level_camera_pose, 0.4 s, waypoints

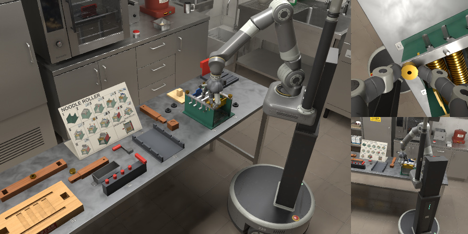R 228 1092 1622, 0 100 0, -26 0 97, 22, tips 0 -24 175, 30 95 176, 0 21 177, -30 95 176. Base. Camera 2115, 0 59 81, 100 -1 0
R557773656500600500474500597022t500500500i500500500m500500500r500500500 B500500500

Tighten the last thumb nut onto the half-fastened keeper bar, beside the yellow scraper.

R557773655500600500431500572027t500497500m500502500r500500499
